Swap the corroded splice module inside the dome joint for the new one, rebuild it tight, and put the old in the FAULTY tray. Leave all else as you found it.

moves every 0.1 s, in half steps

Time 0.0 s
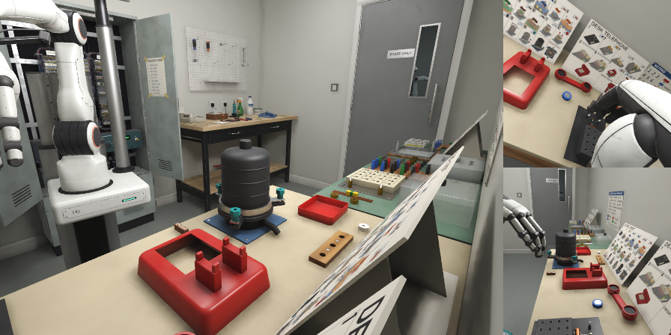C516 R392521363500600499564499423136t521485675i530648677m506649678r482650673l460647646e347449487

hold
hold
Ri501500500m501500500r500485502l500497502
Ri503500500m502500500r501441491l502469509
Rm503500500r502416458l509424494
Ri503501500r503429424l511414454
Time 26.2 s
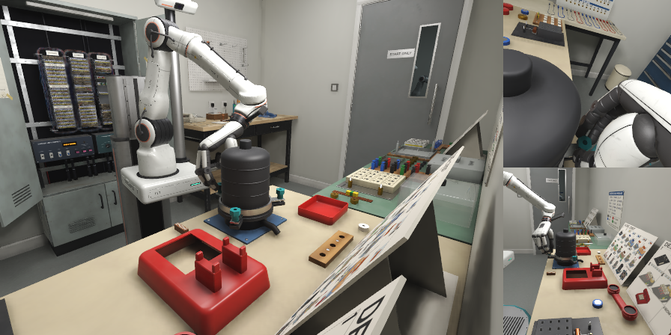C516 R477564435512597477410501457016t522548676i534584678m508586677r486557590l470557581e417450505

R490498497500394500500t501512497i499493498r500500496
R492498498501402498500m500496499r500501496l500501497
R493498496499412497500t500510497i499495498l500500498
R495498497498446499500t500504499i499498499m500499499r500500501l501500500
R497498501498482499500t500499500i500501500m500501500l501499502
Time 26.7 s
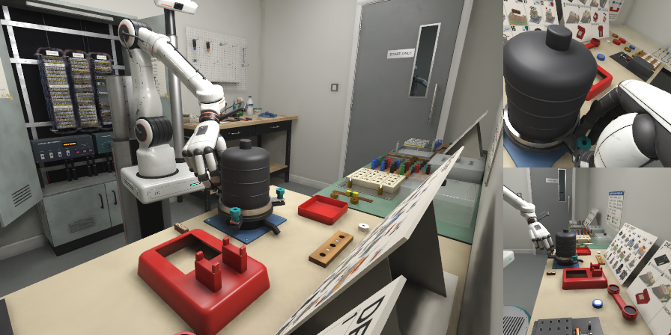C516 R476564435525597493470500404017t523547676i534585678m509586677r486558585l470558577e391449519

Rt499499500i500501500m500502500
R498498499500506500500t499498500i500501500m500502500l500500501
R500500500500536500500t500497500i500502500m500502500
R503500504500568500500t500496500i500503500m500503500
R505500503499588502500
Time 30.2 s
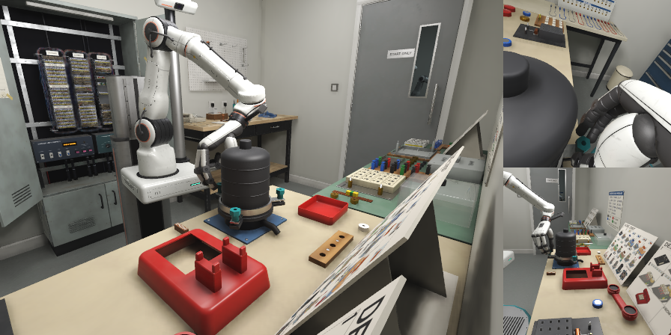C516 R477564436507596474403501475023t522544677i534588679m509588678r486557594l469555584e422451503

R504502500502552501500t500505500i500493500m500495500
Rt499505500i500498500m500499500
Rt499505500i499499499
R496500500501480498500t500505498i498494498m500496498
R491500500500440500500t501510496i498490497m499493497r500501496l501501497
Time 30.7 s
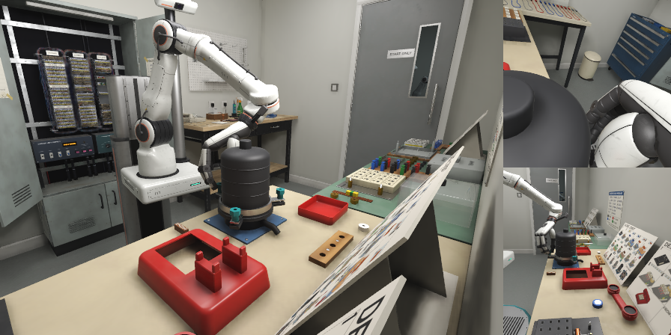C516 R477564435502597474400500492018t522548677i534586679m509587678r486557594l469555584e427453500

R489498499500404500500t501514495i498488497m499491497r500500496l501501496
R489498499501390498500t501514496i499491498m500494498r500500496
R492498498501392498500t501515496m500494498r500500496l501501496
R493498496501404498500t501516495i498492497r500500496
R495498497498412499500t501513496i498493497m500495498
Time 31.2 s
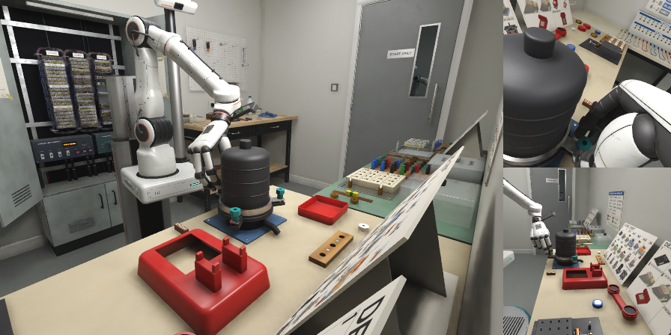C516 R477564435522597487447501415015t522547677i534583679m509585678r486557587l470557578e398448514

R496498500498440499500t500505498i499497499m500498499r500500501l500500501
R496498500498474499500t500499500i501500500m500501500r500500503l500499502
Rt499498500i500501500
R499498502498506499500t499498500m500502500r500500501
R501500503500534500500t500498500i499502500m500502500
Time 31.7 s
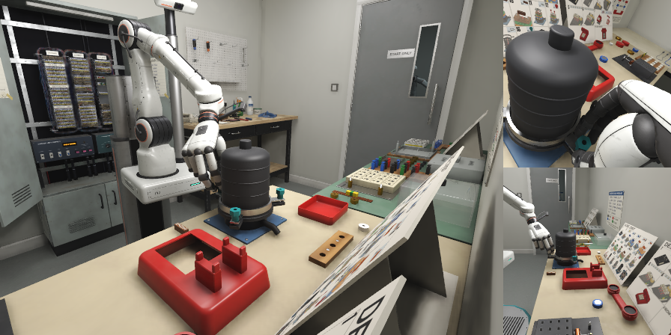C516 R476564435525597492471500404020t522545676i535586679m509587678r486557589l470556580e390449519

R502500501500566500500t500496500i499504500m500504500l500500501
R504500502500588500500t500496500i499508499m500505500r500500502l500500502
R507500504500600500500i499506499m500503500r500500503l500500502
R510502503502608501500t499505500i500493499m500495500r500500504l501499504
R509502500502612501500i500495500m500495500
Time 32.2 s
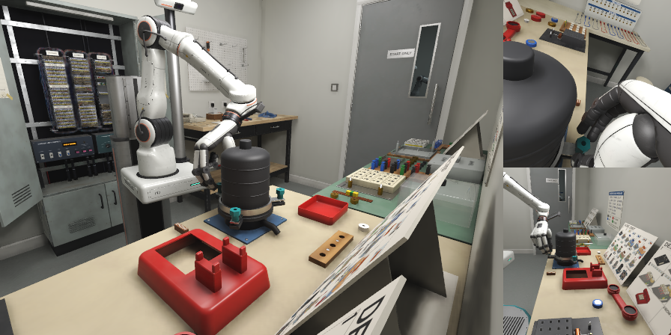C516 R477564436512596476410501456028t522542676i534592678m509591678r486557592l469556583e416450506

R506502501502594501500i500495500m500495500
R503502499502552501500t500501500m500495500
R500502500t501503499i500497499m500498499
Rt502509498i499494499m500495498r500501497l500501497
R496500498500480500500t502514496i499492498m500493497r500500496l501500496
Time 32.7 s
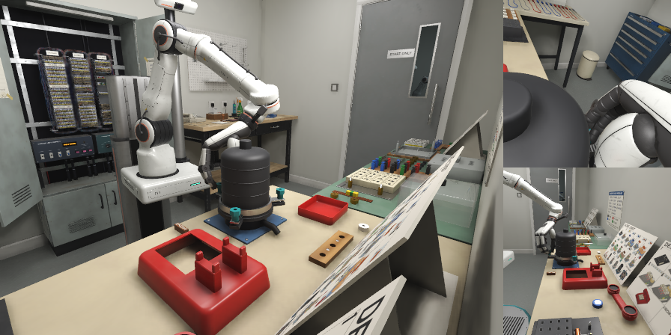C516 R477564436501596474400500498020t521546676i534587678m509587678r486557593l470555584e429454499

R492500498500440500500t501512497i499494498m500494497r500500496l501501496
R489498499501406498500t501513496i499493497m500494497r499500496l501501496
R490498497501392498500r499500496l501501496
R491498495500392500500t501514496i499494498r500501496
R493498496500400500500r500501496l500501497
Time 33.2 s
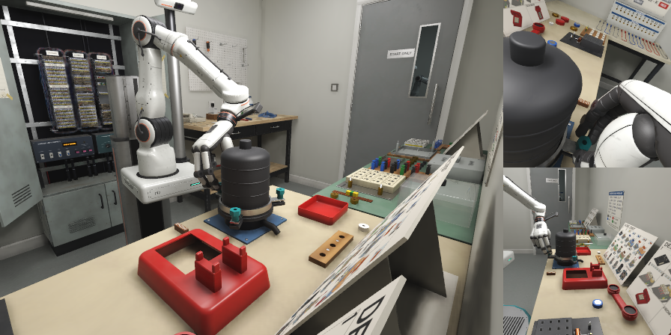C516 R477564435519597483433500425017t521547676i534586677m509586677r486557586l470557577e404448511

R494498494499412497500t501512497i499495499m500495499
R495498497499444497500t500505499i500498500m500498500r499500500l500500499
R498498499498478499500t500499500i500500499m500501500r500499502l501499502
R501500498i500500499
R501500498500506500500t499498499i500501499m500502499
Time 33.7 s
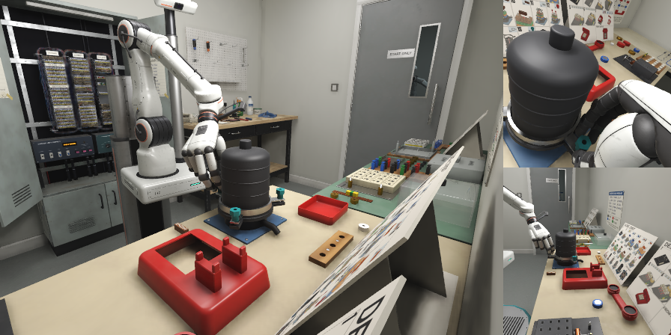C516 R476564435525597493472500404020t522546676i534588677m509587677r486557586l470557577e390449520

R500500500500534500500t500498500i500502500m500502500
R501498503500566500500t500497500i500503500m500503500
R505500503499588502500t500497500i500502500
R508500502499600502500t500498500r500500502l500500501
R510502503500610500500t500504501i499497501m500496501r500500508l500499507
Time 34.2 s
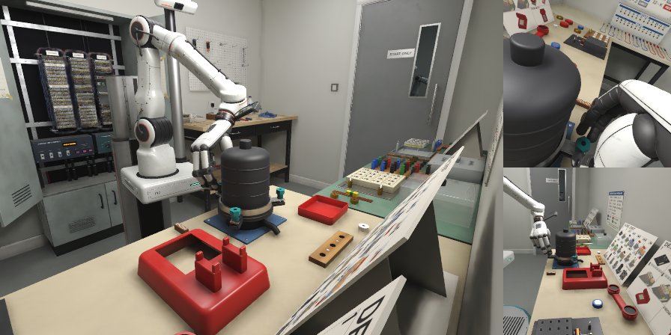C516 R476564435519596481429500430027t521542676i534590677m509590677r486557586l470557578e408449509

R508502502502612501500i499498501m500496501
R506502501502596501500t500505500i500497500m500496500
R503502499502552501500t500506500i500495500m500500499
R500502500t500506499i500495500
Rt500502500i499500500m500498500
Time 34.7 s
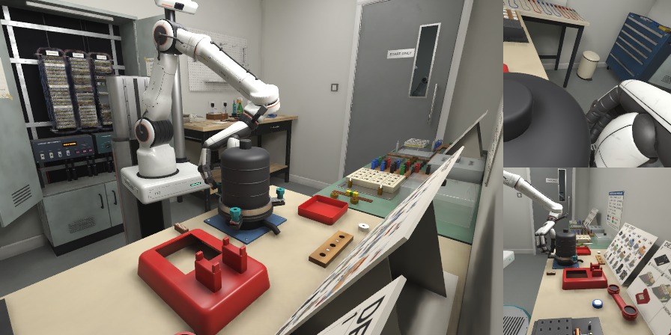C516 R477564435501596474400500497019t521548677i534587679m509588678r486557594l470556584e429454499

R496500500500482500500t501506498i499498499m500495499r500501498l500500499
R491500500500440500500t501512496i499495498m500492498r500500496l501500496
R489500499501404498500t501515495i499493497m500493497r500500496l501501496
R490498497501392498500t501513496i499494498r500500496l501501496
R490498497500394500500t501514495r499500496l501501496
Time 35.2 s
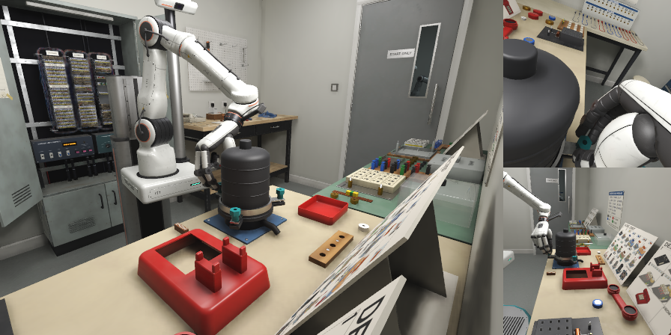C516 R477564435516597480420500440016t522548677i534586677m509586677r486557589l470556580e410449508

R491498495500404500500r499500496
R494498494501412498500t500512496m500495498r500500497l500500498
R495498497499440497500t500505499i500498500m500498500r500501500l500500501
Rt500500501i500501500m500501500r500500502l500500502
Rt499499500i500501500m500501500
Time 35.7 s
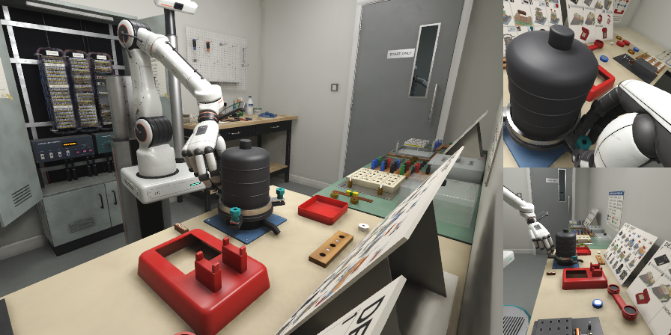C516 R476564435525597493472500404018t523547677i534587678m509587678r486557587l470557578e390449519

R500500500500506500500t499498500i500502500m500502500
R500500500500532500500t499498500i500502500m500502500
R502498501500566500500t500496500i500504500m500504500
R505500503499588502500i499503499m500502500
R508500502499602502500i500501500
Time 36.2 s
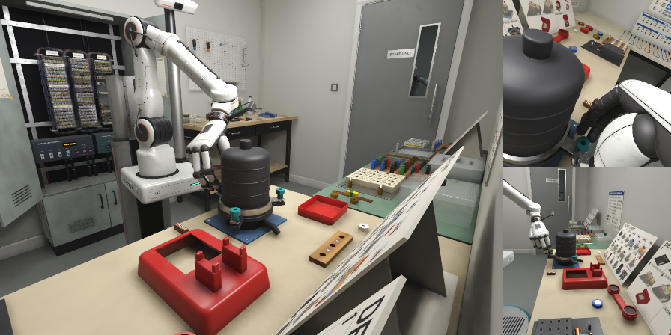C516 R476563435520596483435500424026t522543677i534591678m509591677r486557588l470557579e402448512

R508502502502608501500t499506500i500496500m500496500r500500506l501499505
R508502502502610501500t499506500i500497501
R509502500502594501500i500495500m500496500
R503502499502550501500t500500499i500495500m500496501
R498502499t501503499i500498499m500499500
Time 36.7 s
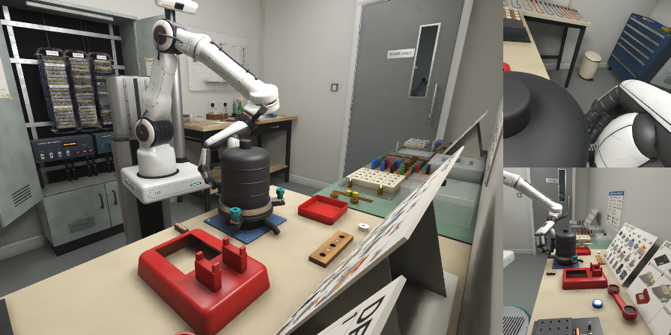C516 R477564436501597474400500497020t520547677i534588679m509588678r486557594l470556584e428454499

Rt502509497i499497498m500497498r500501497l500500498
R498500499500482500500t502516496i499495498m499495497r500500496l500500496
R494500499500440500500t502513497i499495499m499495498r500500496l501500496
R489498499501404498500t502511497r500500496l501501496
R488498498501390498500t501511497i499494498r500500496l501501496
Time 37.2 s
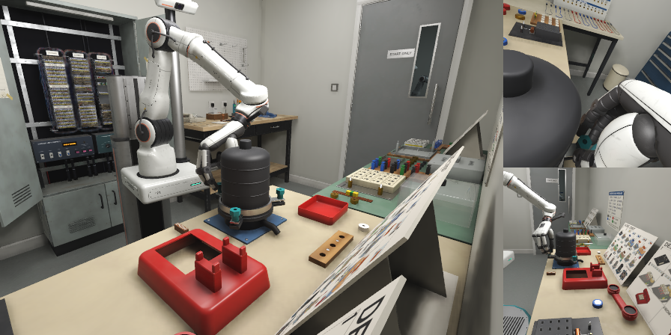C516 R477564436511597477409500458017t522548676i534588678m508586677r486557589l470556580e417450505

R489498494501394498500t500513496i498493498r500500496
R491498495499402497500t500515496m501496498r500501496l500501497
R494498494498412499500t500513496i499494498r500500497
R496498495498442499500t500505498i500497499m500499499r499500500l500500499
R497498496498476499500t500499500i501500500m499500500r500500502l500499502
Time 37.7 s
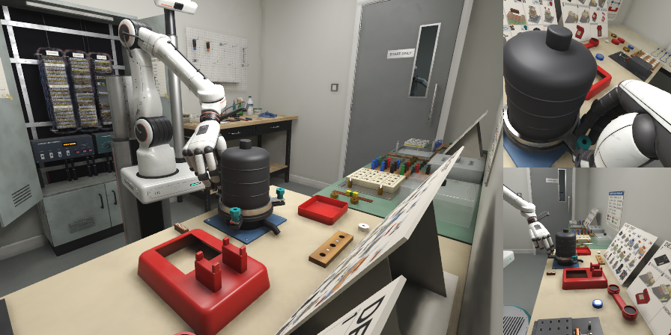C516 R476564436525597493470500404017t522548676i534588678m509586677r486557584l470558576e390449519

Rt500499500i500501500m499501500
Rt500498500i500502500m500502500
Rt500498500i500503500m500503500l501500500
Rt500497500i500504500m500504500
Rt500497500i500502500
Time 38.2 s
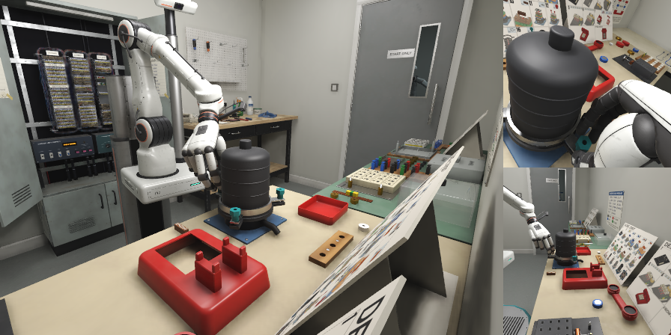C516 R476564435525597493472500404024t522544677i534591678m508589677r487557586l470557577e390449519

R498500499500502500500t500497500m500502501r500500503l500500502
R499500502500530500500t499498500m501501501l500498503
R503500504500564500500m501501501r499500503l501498504
R507500504500584500500r499500503l501499504
R507500504502600501500t500499500i499500500m500501500r499500503
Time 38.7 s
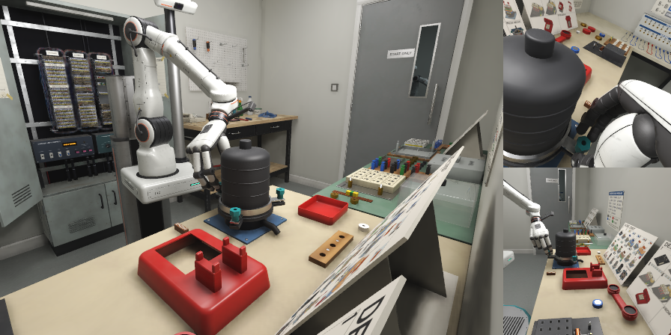C516 R476563435521596483437500423029t521542677i534592678m509591678r486557590l470555582e401448513

R507502504501608503500t500504500i499496500m500496500r500500504l500501503
R508502502501610503500t500505500i500495500m500495500
R509502500502598501500i500495500
R503502499502554501500t500504500i500495500m500495500
Rt500504500i500498500m500499500
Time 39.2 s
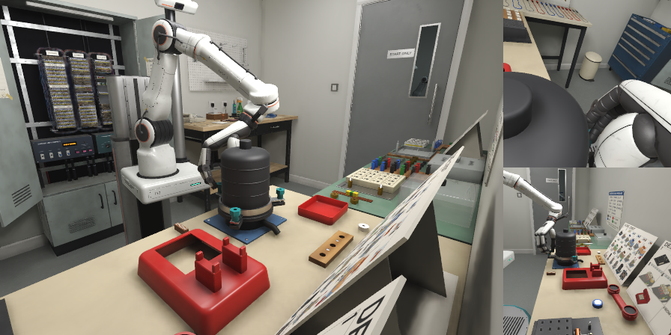C516 R477564435501596474400500497020t522546677i534587678m509588679r486557594l470556585e428454499

Rt499500500m500498499
R497502501501484498500t500505498i499497499m500496498r500500499l500500499
R493502501501444498500t501510497i499494498m500494497r500500496l501500496
R491498500501406498500t501511497m500494498
R489498499501392498500t501512497i499494498m500494498r500500496l501501496
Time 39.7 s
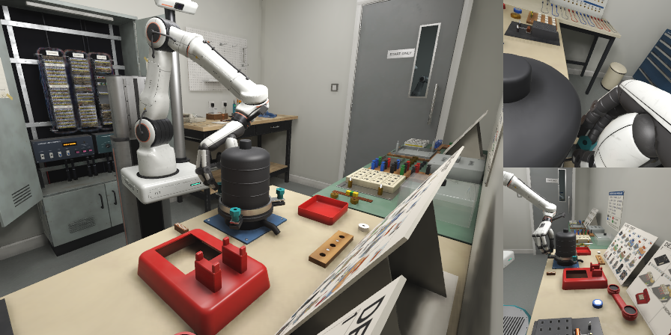C516 R477564435510597477408500460017t522547676i534585678m509587677r486557591l470556581e418450505

R490498497500392500500t500514496i499494498m500493498r500500496l501501496
R493498496498400499500r500500496
R493498496499408497500t500513496m500494498l500500498
R495498497499438497500t500506498i499498499m500497499r500501500l500500501
R496498498498474499500t500499500i500501500m500500499r500500502l500500502
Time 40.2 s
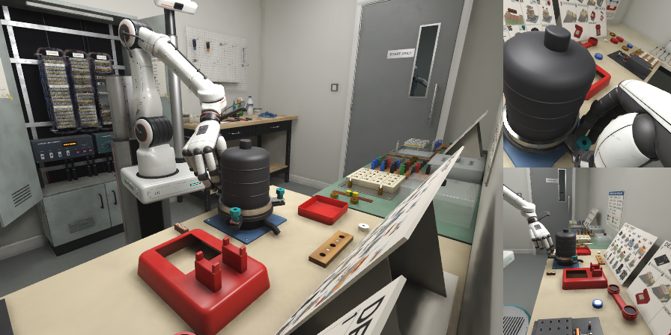C516 R476564435525597493469501405017t523547676i534585678m509587678r486557586l470557578e391449519

Rt500499500i500501500m500501500
R499498502498504499500t500498500i500501500m500502500
R499498502500528500500t500498500i500502500m500502500
R501500503500562500500t500496500i500504500m500504500
R505500503500586500500m500503500
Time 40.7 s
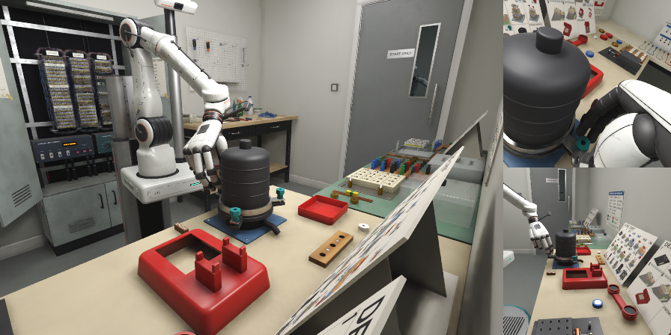C516 R476563435523596487451500413024t523544676i534589678m509590677r486557588l470557579e395448515

R508500502499600502500
R508502502501608503500t499504500i500496500m500496500r499500506l500499505
R510504503502610501500t499505500
R508502502502598501500i500495500m500496500
R504502500502556501500t499504500i500495500m500496500
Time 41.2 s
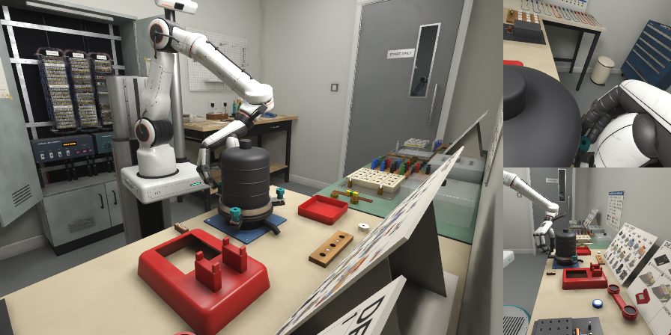C516 R477563435503596473400500491020t522546677i534587678m509588678r486557594l469556584e426453500

Rt500501500i499499500m499500500
Rt500503499i499497499m500498499r500500499
R496500500501486498500t501509497i498495498m500496498r500500496l501500496
R494500499503444499500t501514495i498491497m500494497
R489500499500406500500t501513496r500500496l501501496
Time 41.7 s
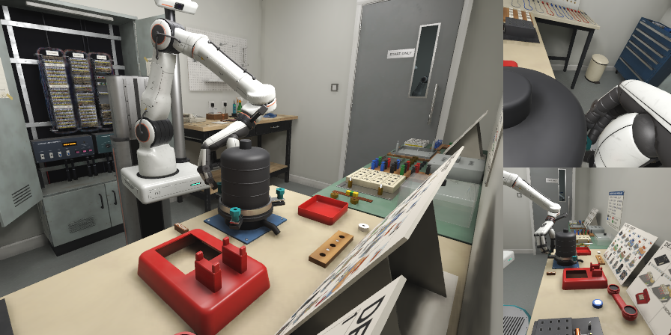C516 R477564435505597475402500480017t522548676i534586678m509586677r486557591l470556581e424452502

R489498499500390500500t500511497i499493498m500496499r500500496l501501496
R490498497501392498500t500512497m500496499r500501496
R491498495501402498500r500501496l501501497
R493498496499410497500t500511497l500500498
R495498497498438499500t500505498i499497499m500499499r500500499l500500499
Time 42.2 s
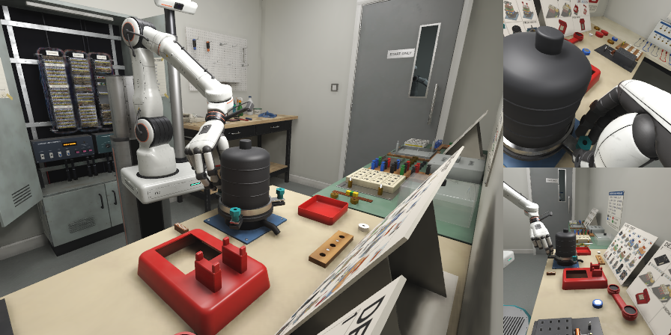C516 R477564435524597491461501408016t522548676i534586678m509586677r486557585l470557577e393449517

R496498498498474499500t500499500i500501500m500501500r500499502l500499502
R498500499i500501500
R498498499498504499500t499498500i500501500m500502500
R499500502500530500500t499498500i500502500m500503500
R501500503500562500500t500497500i500503500m500504500
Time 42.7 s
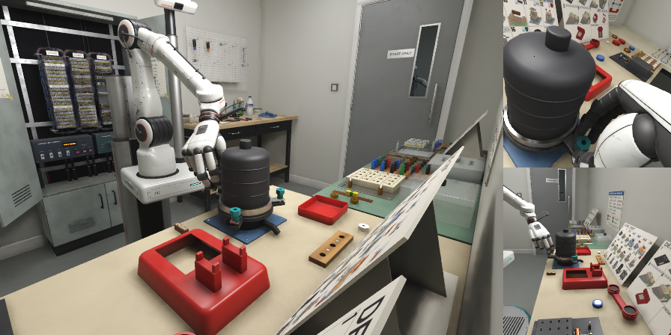C516 R476563435524597491464500407022t522545676i534588678m509588677r486556587l469556579e392449518

R505500503499586502500m500502501
R508500502499598502500m500501500
R510502503502610501500t499503500i499495500m500498501r500501507l501499506
R508502502502612501500m500497501
R507502499502598501500t499504501i500494500m500497501
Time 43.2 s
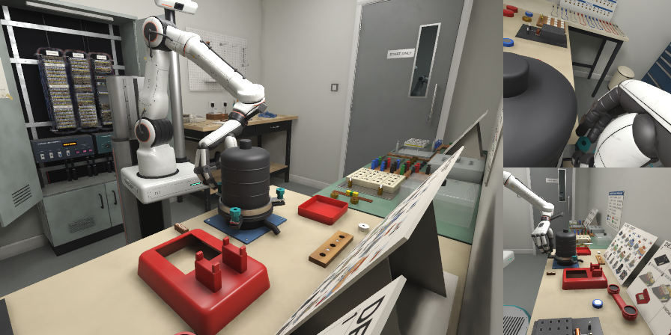C516 R477563436508596474404501473022t521545676i534587679m509589678r486557593l470555583e421451503

R504502500502556501500t500499500i500500499m500495500
R500502500t500500499i500498499m500499499
Rt501505498i499495498m500496498r500500498l500500499
R497500501501484498500t501512497i499492498m500494497r500500496l500500496
R494500499501444498500t501514497i498491498m500493498r500500496l501500496
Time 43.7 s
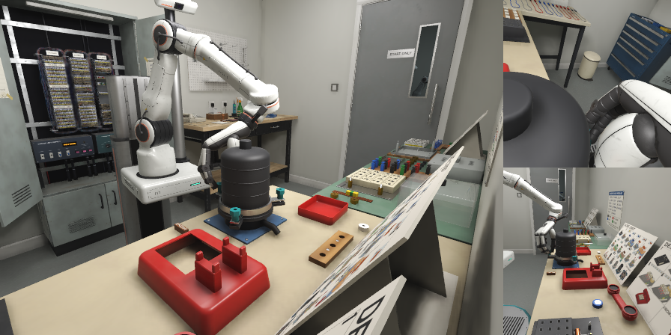C516 R477564435501597474400500496019t521546676i534586678m509588678r486557593l470555584e427453499

R489498499500406500500m500493498r500500496l501501496
R489498499500392500500r500500496l501501496
R490500497501394498500r500500496
R493500496501402498500t501513496i499493498r500501496l500501497
R493500496498410499500t501512497i499494498m499495498r500500497
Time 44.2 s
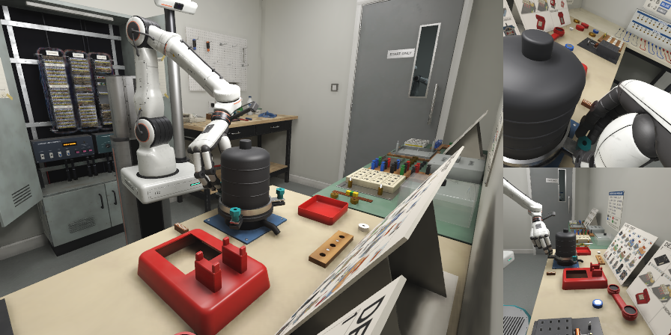C516 R477564435522597487446501416017t521547676i533584678m509586678r486557586l470557577e398448514

R495500497498438499500t500505499i500497499m500498499r500500499
R497500501498472499500t500499500i499500500m501500500r500500502l500499502
R497500501500496500500i500501500m500501500
R498500499500504500500t500498500i499501500m500501500r500500502
R500500500500530500500t500498500i500501500m500502500l501500500
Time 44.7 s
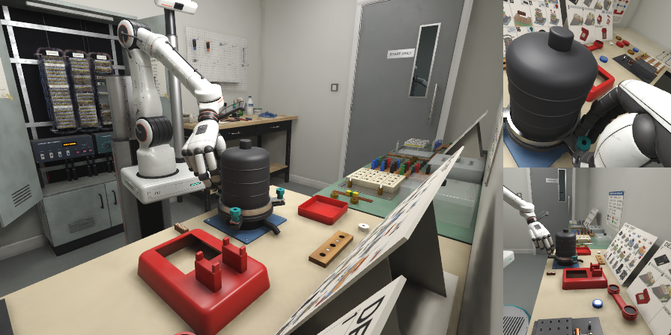C516 R476563435525597493471500404021t522545676i534587678m509588678r487557587l469556578e390449519

R503500504500564500500t500496500i500503500m500504500
R504500505499586502500i500504500
R507500504499602502500t500498500i500503499
R508502502500610500500t500505500i500494499m500495500r499500507l500499507
R509502500502612501500i500494500
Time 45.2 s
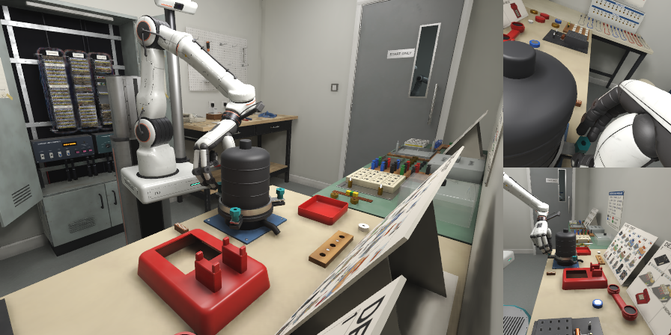C516 R477563436513596476412500453027t521542676i534590678m509591678r487557588l470556579e414450507

R507502499502600501500i500496500m500495500
R504502500502556501500t500504500i500501500m500495500
Rt500500499i500498500m500498500
Rt500505499i499494499m500496498r500500498l501500498
R497500501501486498500t501511497i498491498m499494497r500500496l501500496
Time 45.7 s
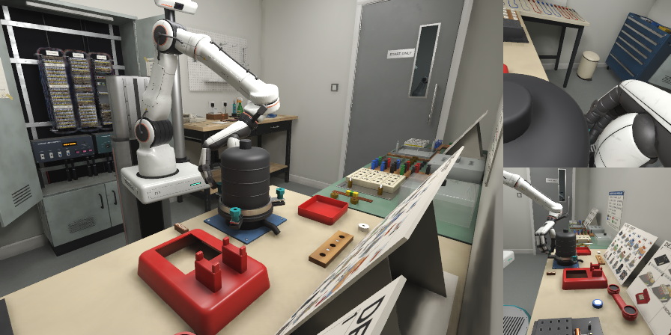C516 R477564435501596474400500497019t522546676i534586679m509587679r486557594l470555585e428454499

R494500499501444498500t501514496i498491497m499493497r500500496
R491498500500406500500r500500496l501501496
R489498499500392500500t501512497r500500496l501501496
R490498497501392498500t500513497i499492498m500494498r500500496
R493498496501400498500t500514496r500501496l500501497
